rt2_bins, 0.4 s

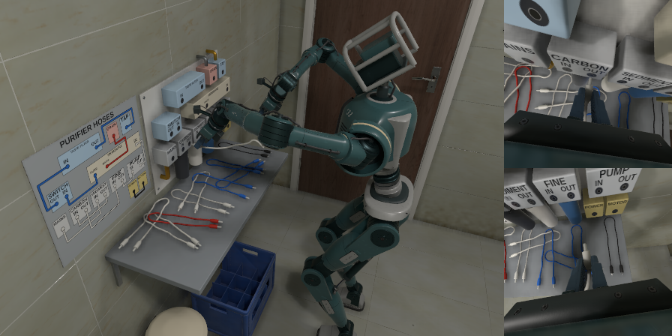R 496 -16 1068, 57 5 -82, 11 -99 2, 13. L 633 231 1044, 60 0 -80, -1 -100 0, 12. Base. Camera -12 1299 1763, 31 -77 -56, -93 -38 1

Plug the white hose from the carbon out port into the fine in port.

0 128 128 128 128 128 128 254 137 128 127 128 129 129 255 128 128 128
